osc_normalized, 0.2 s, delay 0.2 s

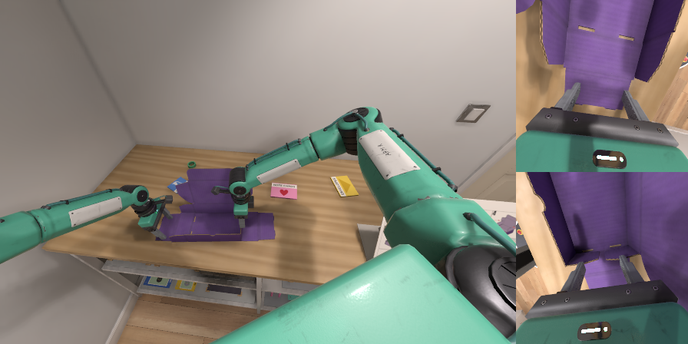R 545 -143 74, 1 1 -100, 93 -38 0, 66. L 656 153 22, -8 -20 -98, -93 37 0, 80. Base. Head -23 45. Camera 125 -31 749, 65 -28 -70, -39 -92 0

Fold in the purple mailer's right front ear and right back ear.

[0.000, 0.000, 0.000, 0.000, 0.000, 0.000, -0.28, -0.054, -0.063, -0.006, -0.044, 0.012, 0.138, -0.99, 0.000, 0.000, 0.000, 0.000, 0.000]
